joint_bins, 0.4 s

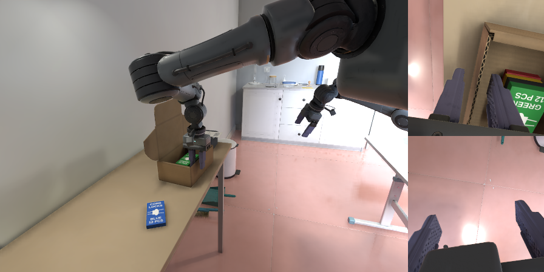R joints 27 18 -18 88 -75 -63 13, 577 -173 103, 40 14 -90, 91 -19 37, 94. L joints 42 68 -61 100 -77 -19 79, 393 415 69, 0 0 -100, 59 81 0, 30. Torso joints 464. Base. Camera -367 557 478, 91 -20 -35, -23 -97 -2

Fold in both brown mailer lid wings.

160 117 129 95 121 129 129 255 138 142 142 147 124 137 128 82 128 128 128 128
